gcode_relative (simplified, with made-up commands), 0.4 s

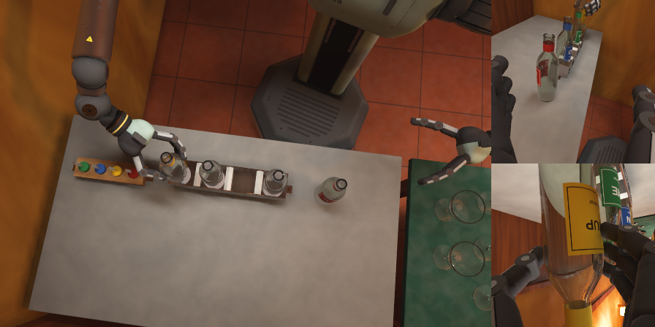R 620 -274 213, 17 79 -60, -98 20 -1, 57, tips 0 -38 144, 23 34 146, 0 37 146, -23 32 147. L 343 286 254, 47 -85 -22, -86 -50 9, 126, tips 0 76 145, 23 -74 147, 0 -74 147, -23 -74 147. Base. Camera 718 -20 1169, -18 -8 -98, -41 91 0

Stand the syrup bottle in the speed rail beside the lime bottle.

T1 G91 G1 X-6.0 Y-3.3 Z-0.6 A-0.4 B0.2 C1.6 S42.0
